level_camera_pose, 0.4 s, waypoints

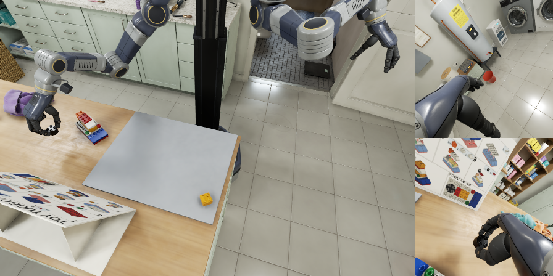R -547 612 555, -1 100 0, -60 0 -80, 24, tips 15 26 124, 24 66 125, 6 66 125, -10 40 59, -21 39 53. L 603 441 747, 0 100 0, -76 1 65, 96, tips 15 12 123, 21 -106 124, 4 -106 125, -13 -107 122, -28 -104 102. Base. Camera 702, 2 76 65, 100 -2 0
R363653389499600500440500420024t500500500i500500500m500500500r500500500l500500500 L651610437500600500424501565096t500500500i500500500m500500500r500500500l500500500 B500500500

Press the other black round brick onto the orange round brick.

R374648406499600500423500437009t502524492i498487496m500490496r499502498l500501499
